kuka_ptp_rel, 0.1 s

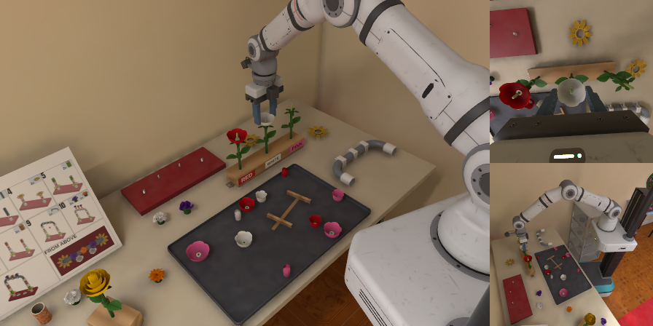R joints -10 61 68 0 51 -10, 734 113 902, 1 0 -100, 34 -94 0, 54. Torso joints 596. Base. Camera -202 500 1553, 73 -24 -63, -36 -93 -6

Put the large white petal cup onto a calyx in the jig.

PTP_REL {A1 -0.02, A2 0.01, A3 0.11, A4 -0.01, A5 -0.12, A6 0.02}
GRIP(53.3)
